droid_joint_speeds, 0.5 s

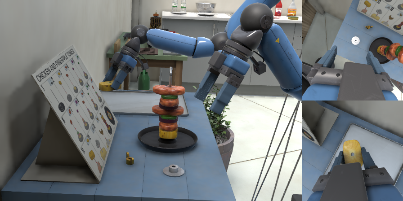R joints 9 29 73 22 -73 -39, 716 -237 93, 52 28 -81, 48 -88 1, 54. L joints 17 9 128 6 -109 -8, 504 325 199, 46 5 -88, 10 -99 0, 94. Torso joints 680. Base. Camera 778 1197 474, -14 -94 -30, -99 14 3

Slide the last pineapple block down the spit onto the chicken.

[-0.05, -0.03, 0.16, 0.03, -0.15, 0.00, 0.45, 0.01, 0.00, 0.00, 0.00, 0.00, 0.00, 0.00, 0.000, 0.000, 0.000, 0.000]
